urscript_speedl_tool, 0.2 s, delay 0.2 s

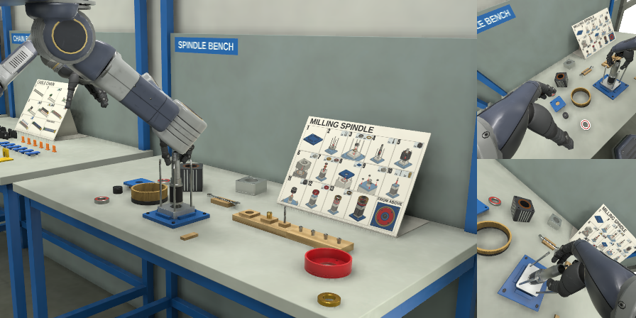R -176 358 1564, 0 100 0, 70 0 71, 35, tips 15 22 124, 24 71 126, 6 71 125, -10 40 65, -21 39 58. L -474 229 1764, 18 94 -29, -86 0 -52, 96, tips 15 12 123, 21 -106 124, 4 -106 125, -13 -107 122, -28 -104 102. Base. Camera 1382, 0 22 98, 100 -1 0

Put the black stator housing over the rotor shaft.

speedl(in_tool([0.000, -0.002, -0.149, 0.00, 0.00, 0.00]), a=5) # right
rq_move(163) # right
set_thumb([0.000, 0.000, 0.000]) # right
set_index([0.000, 0.000, 0.000]) # right
set_middle([0.000, 0.000, 0.000]) # right
set_ring([0.000, 0.000, 0.000]) # right
set_little([0.000, 0.000, 0.000]) # right
speedl(in_tool([0.000, 0.000, 0.000, 0.00, 0.00, 0.00]), a=5) # left
rq_move(0) # left
set_thumb([0.000, 0.000, 0.000]) # left
set_index([0.000, 0.000, 0.000]) # left
set_middle([0.000, 0.000, 0.000]) # left
set_ring([0.000, 0.000, 0.000]) # left
set_little([0.000, 0.000, 0.000]) # left
set_base([0.000, 0.000, 0.00])
